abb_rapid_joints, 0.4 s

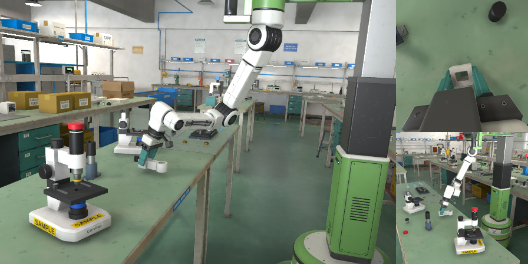R joints 36 27 -99 100 6 -91 79, 763 186 46, 34 -8 -94, -24 -97 0, 43. Torso joints 570. Base. Camera 238 1371 422, 25 -95 -19, -97 -26 5
MoveAbsJ [35.8,26.8,-98.5,100.1,6.1,-91.4,79.1], vmax, fine, tool0;
g_MoveTo 43.0;
Set_torso [570.3];
Set_base [0.0,0.0,0.0];

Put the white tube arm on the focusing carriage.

MoveAbsJ [35.3,36.0,-92.0,104.5,17.0,-93.6,69.6], vmax, fine, tool0;
g_MoveTo 33.1;
Set_base [-0.2,0.0,0.0];
